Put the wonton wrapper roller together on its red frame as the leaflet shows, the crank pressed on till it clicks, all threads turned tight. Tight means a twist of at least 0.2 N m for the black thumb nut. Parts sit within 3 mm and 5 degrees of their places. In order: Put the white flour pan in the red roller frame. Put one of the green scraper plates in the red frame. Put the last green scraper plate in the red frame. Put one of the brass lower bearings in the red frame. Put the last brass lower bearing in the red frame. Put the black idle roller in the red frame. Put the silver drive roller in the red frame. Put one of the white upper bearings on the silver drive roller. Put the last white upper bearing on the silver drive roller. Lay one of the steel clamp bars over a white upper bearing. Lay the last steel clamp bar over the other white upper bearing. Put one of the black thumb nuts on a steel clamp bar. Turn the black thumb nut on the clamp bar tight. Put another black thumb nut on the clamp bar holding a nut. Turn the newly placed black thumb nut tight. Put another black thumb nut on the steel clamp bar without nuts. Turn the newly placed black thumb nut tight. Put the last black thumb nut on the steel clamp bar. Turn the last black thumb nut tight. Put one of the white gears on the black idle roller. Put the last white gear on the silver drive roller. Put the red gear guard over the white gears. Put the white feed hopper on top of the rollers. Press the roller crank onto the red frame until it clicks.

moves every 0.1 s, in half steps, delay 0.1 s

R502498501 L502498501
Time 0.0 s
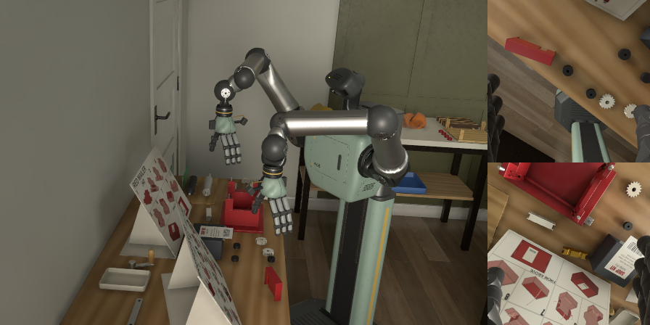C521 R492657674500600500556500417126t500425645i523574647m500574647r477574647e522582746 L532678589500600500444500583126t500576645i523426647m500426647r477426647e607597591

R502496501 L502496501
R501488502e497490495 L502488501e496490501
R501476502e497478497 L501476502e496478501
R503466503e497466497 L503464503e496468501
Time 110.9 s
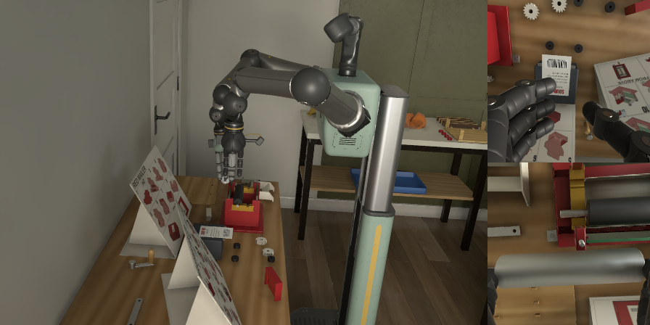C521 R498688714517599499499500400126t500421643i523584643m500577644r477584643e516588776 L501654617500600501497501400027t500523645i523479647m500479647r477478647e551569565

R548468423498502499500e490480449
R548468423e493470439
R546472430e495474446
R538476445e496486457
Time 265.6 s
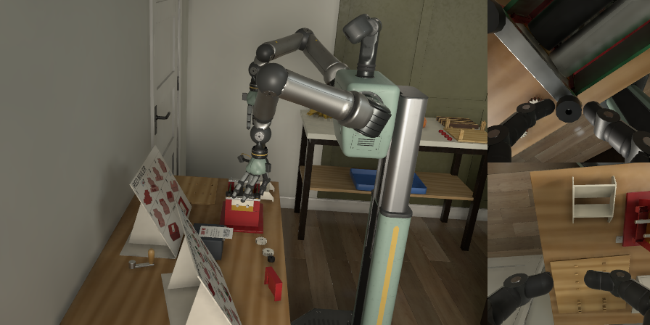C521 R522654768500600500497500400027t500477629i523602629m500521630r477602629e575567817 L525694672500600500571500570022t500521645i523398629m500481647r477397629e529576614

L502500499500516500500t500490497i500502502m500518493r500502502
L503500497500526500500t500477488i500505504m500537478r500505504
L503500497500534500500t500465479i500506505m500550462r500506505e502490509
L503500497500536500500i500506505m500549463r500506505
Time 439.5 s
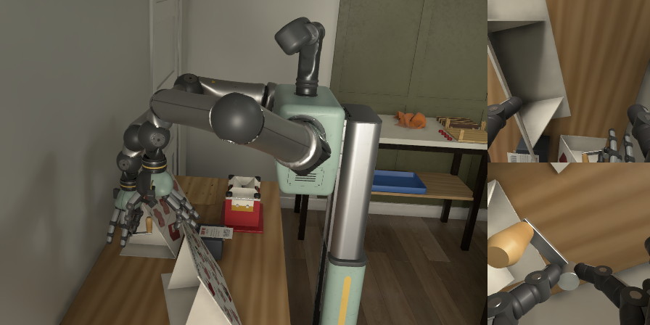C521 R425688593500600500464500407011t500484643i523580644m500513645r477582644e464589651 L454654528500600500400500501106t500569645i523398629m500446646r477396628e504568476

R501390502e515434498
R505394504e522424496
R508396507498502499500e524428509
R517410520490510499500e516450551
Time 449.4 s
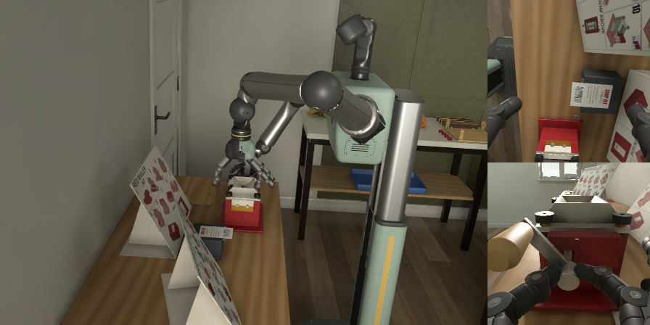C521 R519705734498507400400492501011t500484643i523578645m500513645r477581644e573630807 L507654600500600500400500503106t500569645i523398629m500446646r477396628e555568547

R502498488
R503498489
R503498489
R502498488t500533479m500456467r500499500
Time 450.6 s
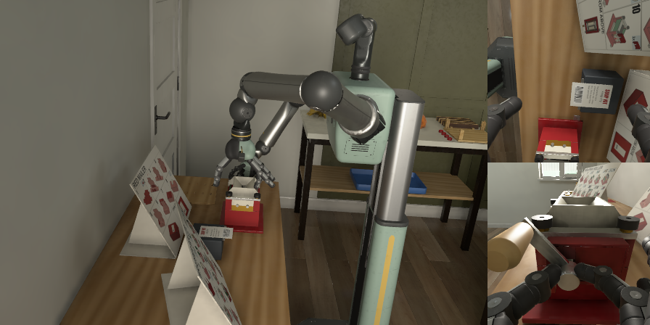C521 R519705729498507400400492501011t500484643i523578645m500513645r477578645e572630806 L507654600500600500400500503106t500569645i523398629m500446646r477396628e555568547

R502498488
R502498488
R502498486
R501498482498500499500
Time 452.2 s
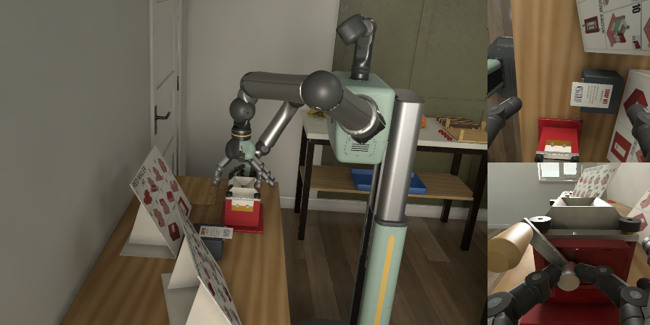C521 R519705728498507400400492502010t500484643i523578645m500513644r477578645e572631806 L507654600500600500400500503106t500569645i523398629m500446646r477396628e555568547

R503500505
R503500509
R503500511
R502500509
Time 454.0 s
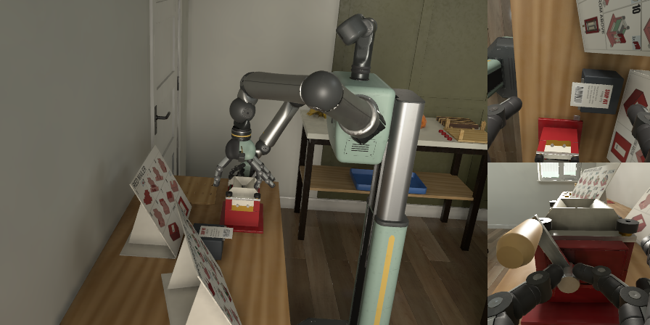C521 R519705729498507400400491502008t500486643i523576646m500511644r477576646e573630807 L507654600500600500400500503106t500569645i523398629m500446646r477396628e555568547

Rt500525486i500500499m500463475r500501500
Rt500528483i500501499m500460470
Rt500531481i500502499m500456466
Rr500501499
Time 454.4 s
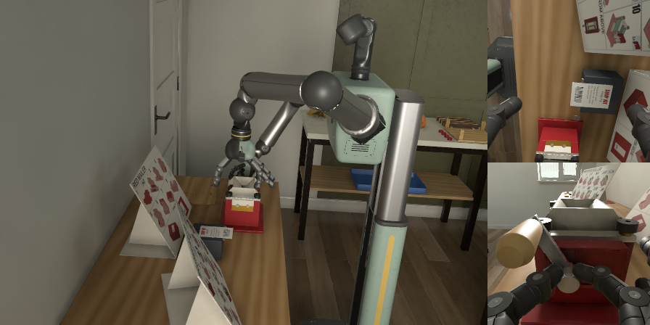C521 R519705729498507400400491502008t500486643i523576645m500511644r477576646e573630807 L507654600500600500400500503106t500569645i523398629m500446646r477396628e555568547

R502500499
R503498497
hold
hold
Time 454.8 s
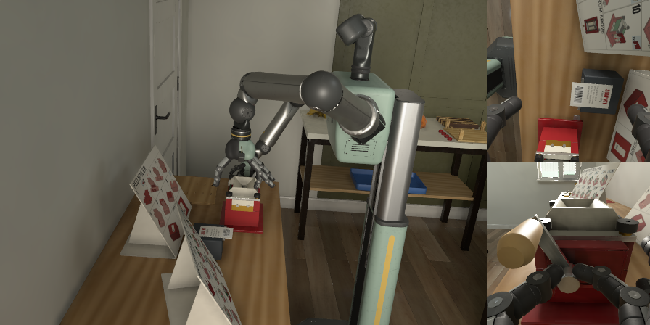C521 R519705729497507400400492502008t500486643i523577645m500511644r477577645e573630807 L507654600500600500400500503106t500569645i523398629m500446646r477396628e555568547

Rt500527485m500461473
Rt500526486m500463475r500499501
Rt500519490m500471483
Rt500507497m500489495r500499500
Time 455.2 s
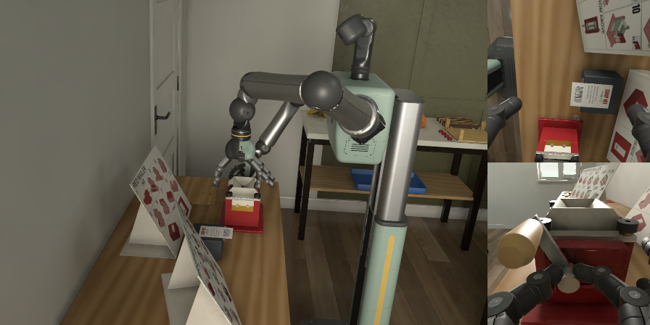C521 R519705729497507400400492502008t500486643i523577645m500511644r477577645e573630807 L507654600500600500400500503106t500569645i523398629m500446646r477396628e555568547

Rt500499500m500500501r500500499
Rm500501500r500501499
Rt500498500m500501500
R501500498m500501500
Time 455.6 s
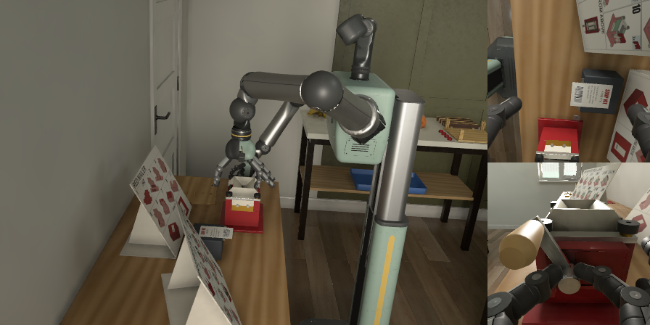C521 R519704729498507400400492502011t500484643i523577645m500513645r477577645e573630807 L507654600500600500400500503106t500569645i523398629m500446646r477396628e555568547

Rt500496500i500502499m500504500r500502499
Rt500491501i500510495m500510501r500509496
Rt500487502i500514492m500513501r500516492
Rt500487502i500514492m500509501r500518489
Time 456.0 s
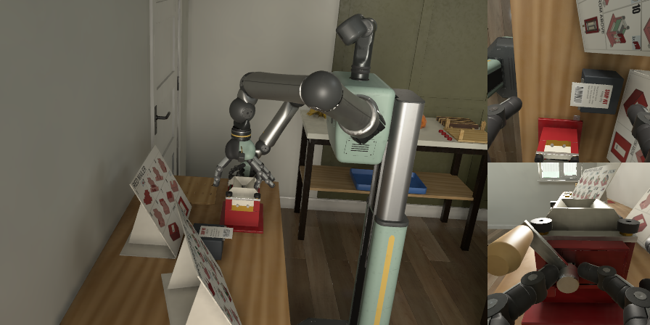C521 R519705729498507400400492502025t500478643i523585641m500521646r477585641e572630807 L507654600500600500400500503106t500569645i523398629m500446646r477396628e555568547

Rt500489502i500512492m500504501r500515490
Rt500492502i500509494r500510492
R502498501t500494501i500508494r500506495
R502498513i500506496
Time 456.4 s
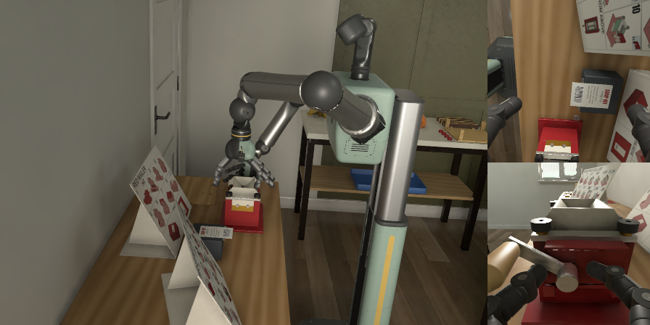C521 R519705729498507400400492501040t500467645i523599632m500525647r477601630e572630807 L507654600500600500400500503106t500569645i523398629m500446646r477396628e555568547

R505498526t500499500i500505496r500502498
R504498537t500504500
R503498539t500506500
R503498524t500506499
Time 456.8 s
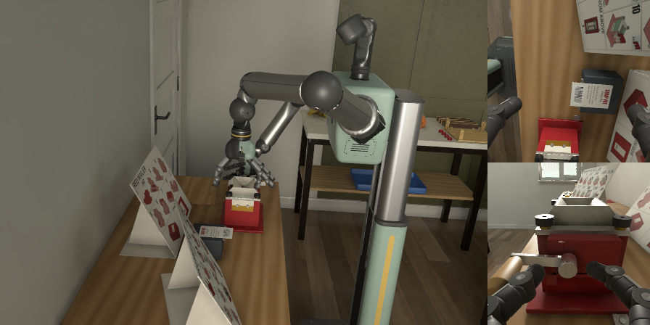C521 R519704736498507400400492502039t500469646i523602629m500525647r477602629e575630808 L507654600500600500400500503106t500569645i523398629m500446646r477396628e555568547

Rt500505499
hold
hold
Rt500501500
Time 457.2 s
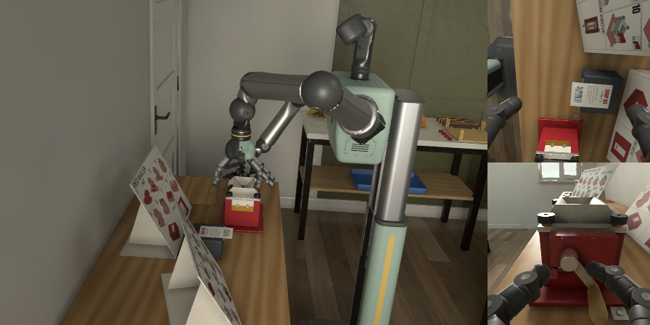C521 R519704737498507400400492502034t500473645i523603629m500525647r477602629e575630808 L507654600500600500400500503106t500569645i523398629m500446646r477396628e555568547

hold
hold
hold
hold
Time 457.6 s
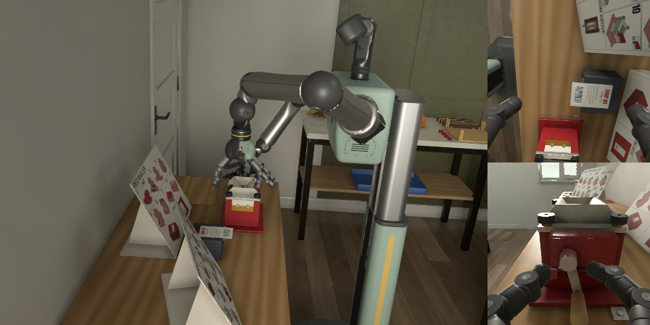C521 R519705737498507400400492502034t500473645i523603629m500525647r477602629e575630808 L507654600500600500400500503106t500569645i523398629m500446646r477396628e555568547

hold
hold
hold
hold
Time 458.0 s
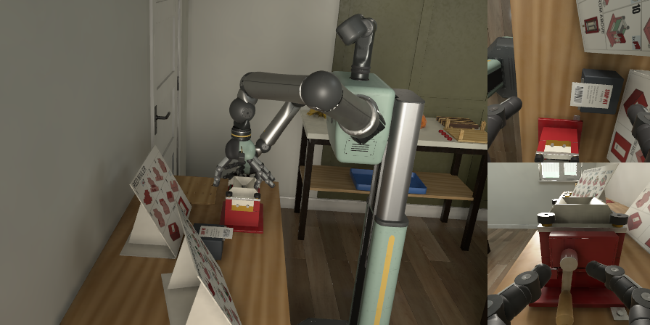C521 R519705737498507400400492502034t500473645i523603629m500525647r477602629e575630808 L507654600500600500400500503106t500569645i523398629m500446646r477396628e555568547

hold
hold
hold
R508480523t500497500m500503500
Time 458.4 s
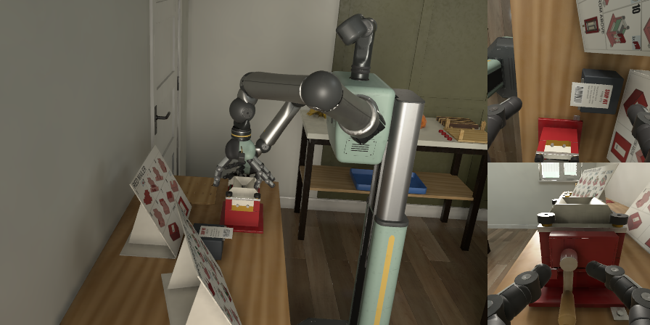C521 R519705737498507400400492502034t500473645i523603629m500525647r477602629e575630808 L507654600500600500400500503106t500569645i523398629m500446646r477396628e555568547

R513460548t500494500m500506500
R517448562t500491500m500509500
R518442566t500489500m500511500
R516450557t500488500m500512500
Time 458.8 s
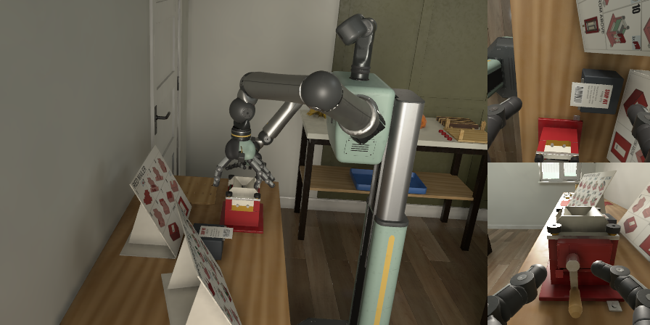C521 R522694750498507400400492502049t500466645i523603629m500533647r477602629e582622812 L507654600500600500400500503106t500569645i523398629m500446646r477396628e555568547

R512462543t500489500m500510500
R506480521
R503492505t500496500
hold
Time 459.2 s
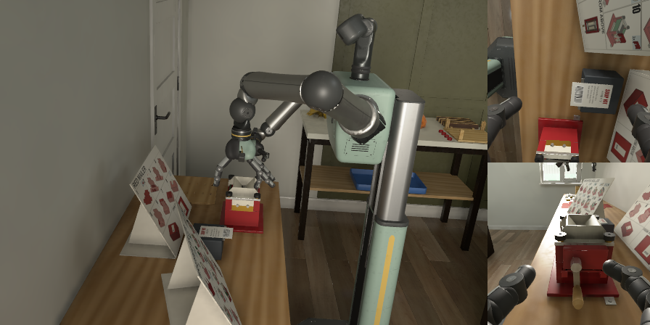C521 R524690756498507400400492502068t500456645i523603629m500542647r477602629e586619814 L507654600500600500400500503106t500569645i523398629m500446646r477396628e555568547

hold
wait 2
R504498499
hold
hold
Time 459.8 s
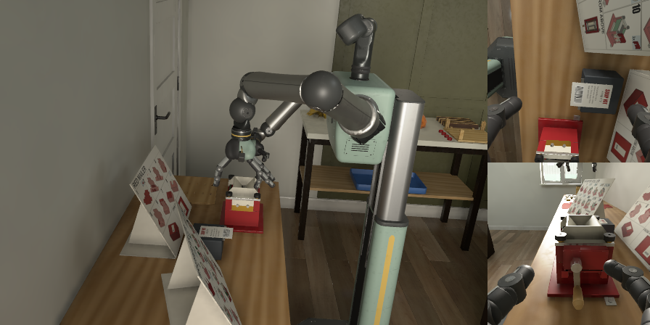C521 R524690756498507400400492502069t500456645i523603629m500543647r477602629e586619814 L507654600500600500400500503106t500569645i523398629m500446646r477396628e555568547

R502498499
hold
hold
hold
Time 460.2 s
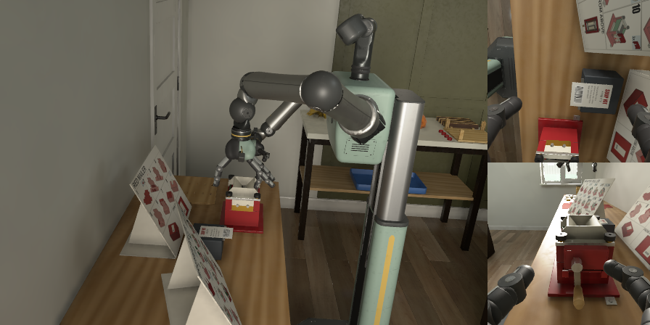C521 R524690756498507400400492502069t500456645i523603629m500543647r477602629e586619814 L507654600500600500400500503106t500569645i523398629m500446646r477396628e555568547

hold
hold
hold
hold
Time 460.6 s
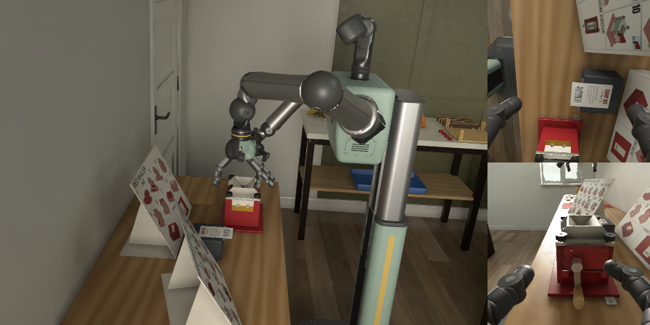C521 R524690756498507400400492502069t500456645i523603629m500543647r477602629e586619814 L507654600500600500400500503106t500569645i523398629m500446646r477396628e555568547

done
